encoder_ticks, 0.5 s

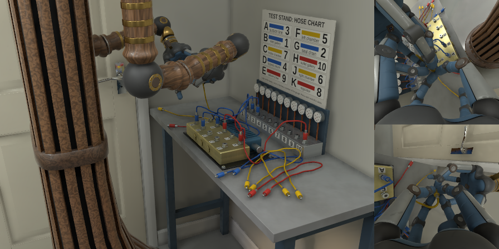R joints 5 -5 -29 104 53 -88 -33, 404 169 1075, -21 80 -56, 59 56 59, 13, tips 0 -17 179, 17 0 180, 0 16 180, -18 0 180. L joints -6 -22 24 120 54 -97 6, 398 191 1051, 17 -69 -71, -97 -25 0, 0, tips 0 9 163, 115 0 177, 0 -9 162, -115 0 177. Torso joints 678. Camera -202 -1204 1485, 35 86 -38, 92 -39 -3
2110,1991,1722,3228,2649,1043,1676,13,0,-17,179,17,0,180,0,16,180,-18,0,180,1977,1795,2320,3409,2667,948,2120,0,0,9,163,115,0,177,0,-9,162,-115,0,177,678

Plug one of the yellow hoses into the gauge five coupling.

2110,1991,1721,3228,2649,1044,1676,0,0,7,164,-18,0,156,0,-20,156,17,0,156,1978,1795,2320,3409,2668,948,2120,0,0,1,156,115,0,177,1,4,151,-115,0,177,678
